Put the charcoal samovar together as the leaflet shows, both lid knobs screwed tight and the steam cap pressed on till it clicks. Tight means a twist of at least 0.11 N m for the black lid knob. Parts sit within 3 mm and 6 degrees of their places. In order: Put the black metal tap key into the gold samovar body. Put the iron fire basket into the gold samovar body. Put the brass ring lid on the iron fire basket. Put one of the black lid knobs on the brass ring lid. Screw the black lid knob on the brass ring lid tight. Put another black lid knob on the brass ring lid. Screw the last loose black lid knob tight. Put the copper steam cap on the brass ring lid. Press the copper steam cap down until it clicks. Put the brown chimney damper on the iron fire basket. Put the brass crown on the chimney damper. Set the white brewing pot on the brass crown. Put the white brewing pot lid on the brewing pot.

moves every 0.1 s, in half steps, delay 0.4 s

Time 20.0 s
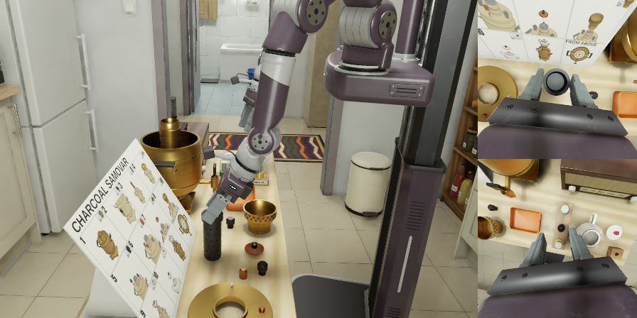C523 R510609568469594486467504594046e556491582 L484628456448585506512500599052e531511463

R548504606501516512500
R546504606503518512500
R543506603503520512500
R541508593505518513500
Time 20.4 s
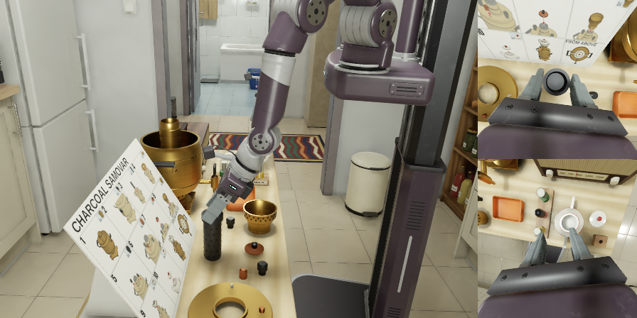C523 R520610589465592484472506596046e561491597 L484628456448585506512500599052e531511463

R531512569507512511500
R519514543506508507500
R509508520
R504502507
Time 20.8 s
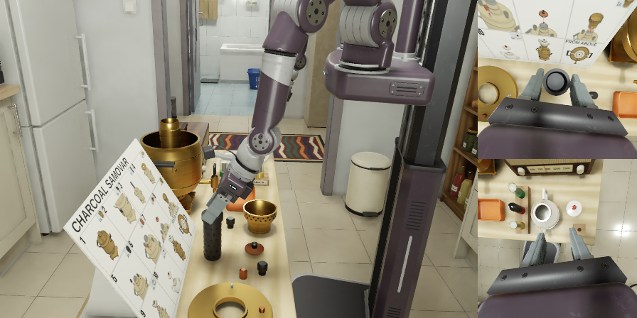C523 R529612611455589489484504599046e567493611 L484628456448585506512500599052e531511463

hold
hold
L502486501
L500468502
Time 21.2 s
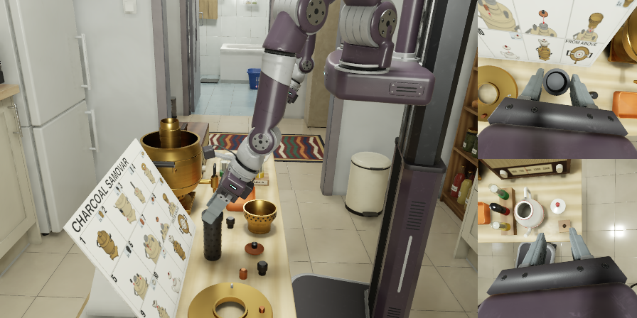C523 R532614618450587493488501599046e569495615 L484628456448585506511500599052e531511463

L498438507500506500500
L497414513500512502500
L494398518500516502500
L493392522500518502500
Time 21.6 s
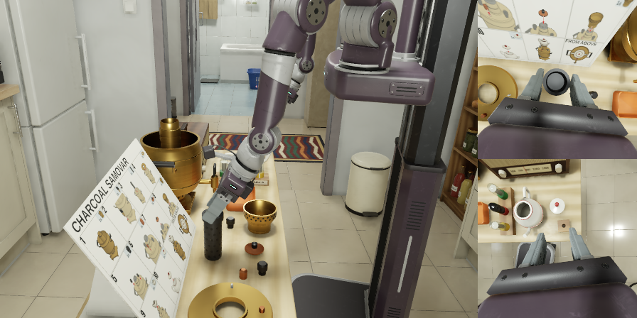C523 R532614618451587494488500599046e569495615 L485626456448585506511500599052e531508464

L492392527500520500500
L489392529500522500500
L485394541502522500500
L480404552502520501500
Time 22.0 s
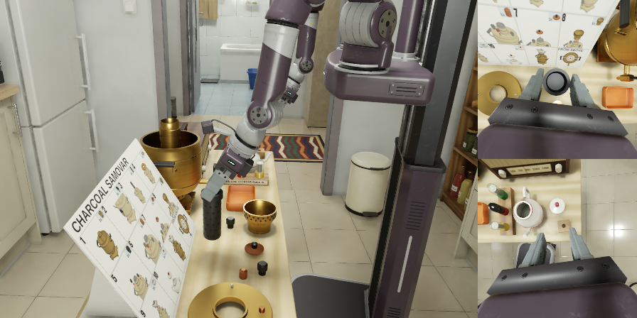C523 R532614618451587494488500599046e569495615 L483608459449585510520500598052e534490466

L473416568500520502500
L466428582500520500500
L464434589502522500500
L463434587502522501500
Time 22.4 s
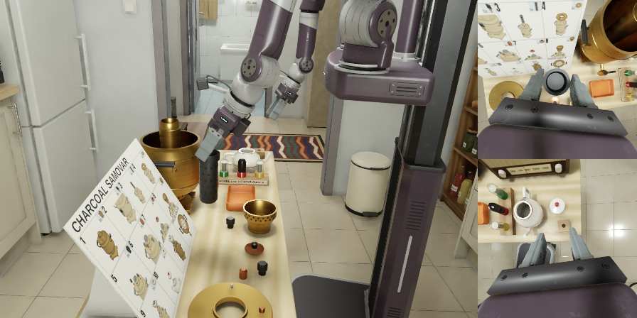C523 R532614618451587494488500599046e569495615 L481586466451585517534500594052e535472472

L465434587502520501500
L465434587500520502500
L465434585500520502500
L466438582502518500500
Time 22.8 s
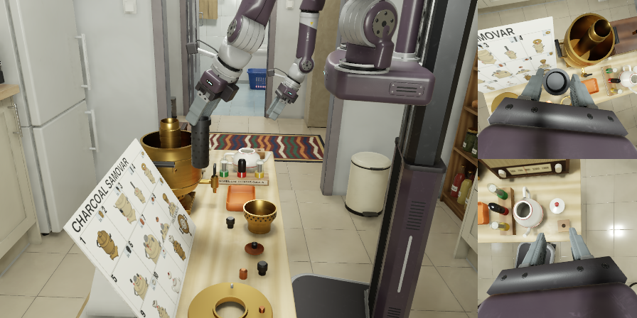C523 R532614618451587494488500599046e569495615 L473572482454586524547500588052e535461481

L470452573502516500500
L473470558500514502500
L480488538500512502500
R502498500 L487500522502508501500
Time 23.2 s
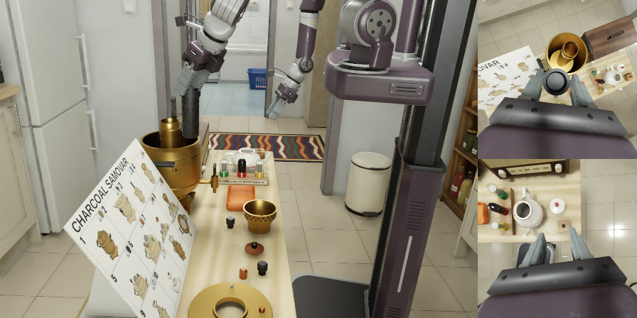C523 R532614618451587494488500599046e569495615 L466558500458585530558500581052e534454489

L492504510
L497504505500502500500
hold
hold
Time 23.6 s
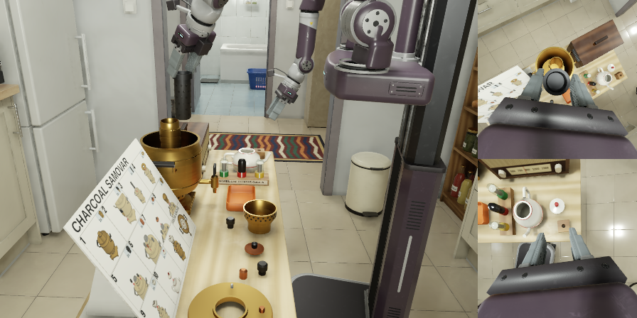C523 R532614619451587494488500599046e569495615 L460554511461585534566500575052e532454493

hold
hold
hold
hold
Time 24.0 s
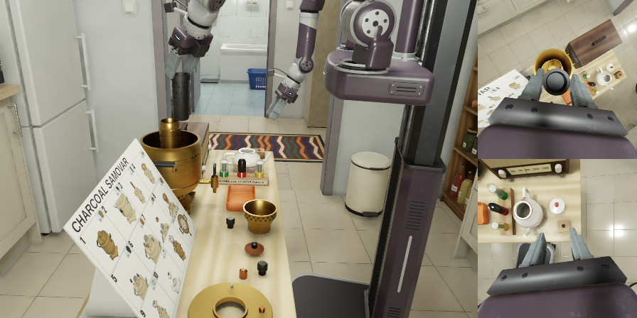C523 R532614619451587494488500599046e569495615 L459555513461585535567500574052e531455493

L495498505
L484500512
L470502522498500500500
L462504530
L464502529498500500500
L475504523
L487504513500500500500
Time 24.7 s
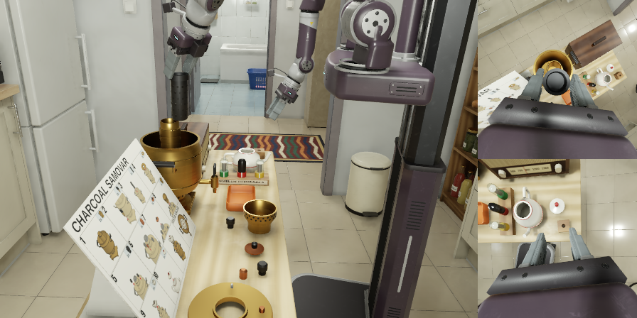C523 R532614619451587494488500599046e569495615 L457555514461585535567500574052e528457495

L495504505
L500502500
hold
hold
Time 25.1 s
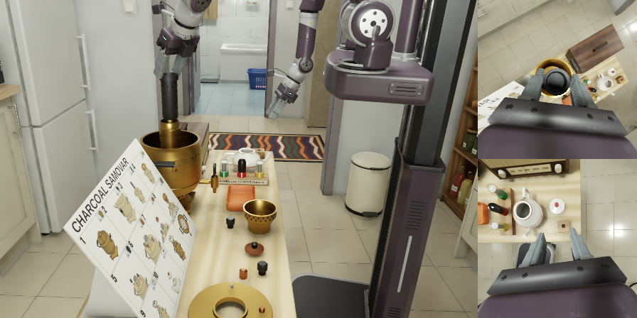C523 R532614619451587494488500599046e569495615 L450557520462586534567501574052e524460497

L502498500
L502502500
L502506500
L502506500
L504506499
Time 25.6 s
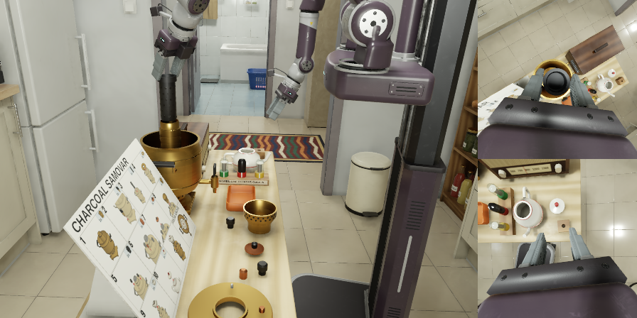C523 R532614619451587494488500599046e569495615 L449558520462586534567501574052e523460497

L504506499
L503508497
L501508498
L502506500
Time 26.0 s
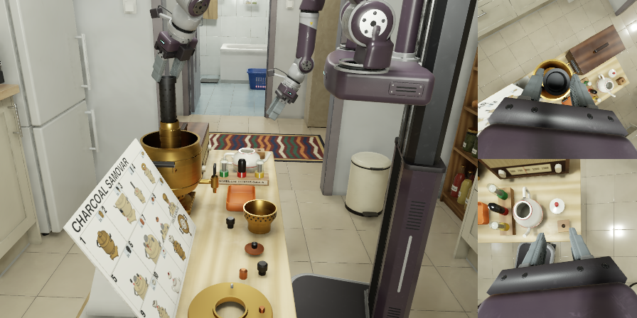C523 R532614619451587494488500599046e569495615 L449560521462586534567501574052e522461498

L502502500498500500500
hold
hold
L501510498
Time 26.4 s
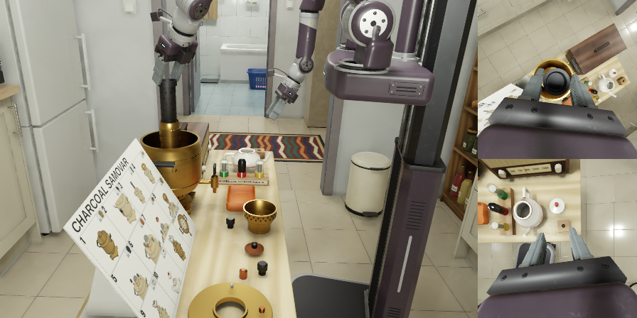C523 R532614619451587494488500599046e569495615 L449562521462586534567500574052e521462498

L501524498
L501536498
L501542498
L501546498
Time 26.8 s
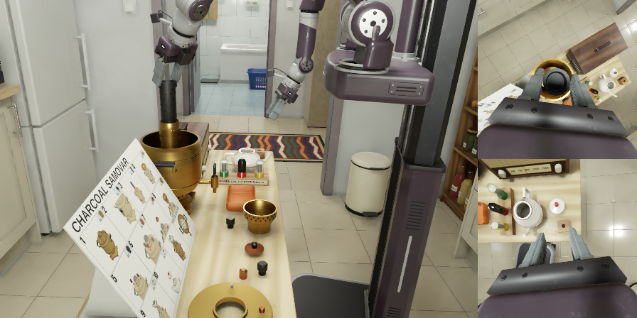C523 R532614619451587494488500599046e569495615 L449562521462586533567501574052e521463498

L501548498
L501546498
L501544498
L501538498
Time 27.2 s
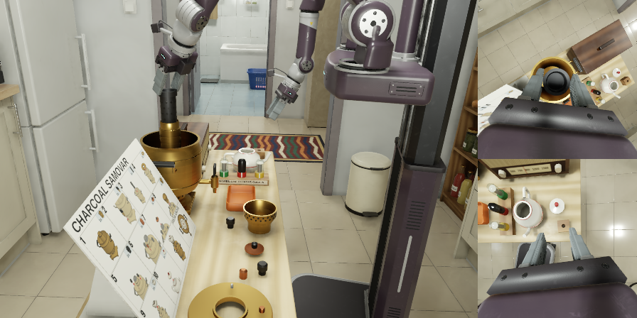C523 R532614619451587494488500599046e569495615 L449571521462586533567501574052e517469498

L501530498
L501516498
hold
hold
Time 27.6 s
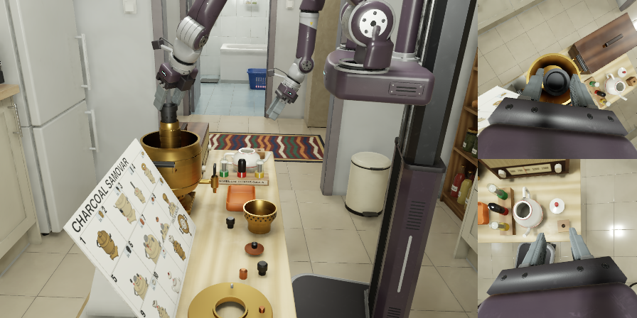C523 R532614619451587494488500599046e569495615 L449581521462586533567501574052e514476498

hold
L502498500
L502502500
L502506500
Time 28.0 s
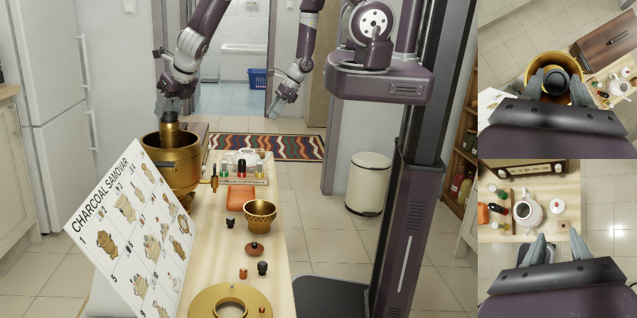C523 R532614619451587494488500599046e569495615 L449585520462586533567501574052e513478498

L501506498
L501506498
L501506498
hold
L502498500
hold
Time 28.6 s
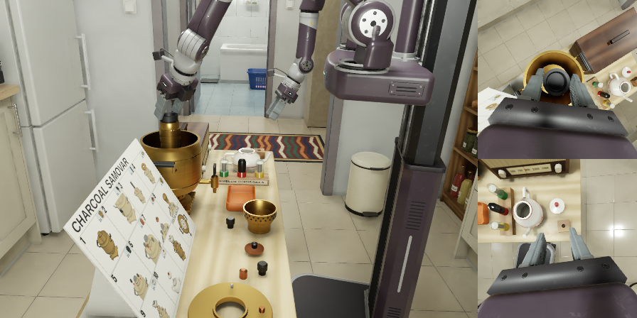C523 R532614619451587494488500599046e569495615 L449586520462586533567501574052e513479498

hold
hold
hold
hold
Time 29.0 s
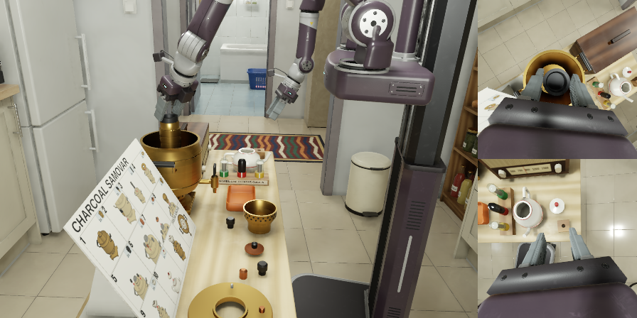C523 R532614619451587494488500599046e569495615 L450587520462586533567501574052e513479498

L501498498500500500514
hold
L502498500
hold
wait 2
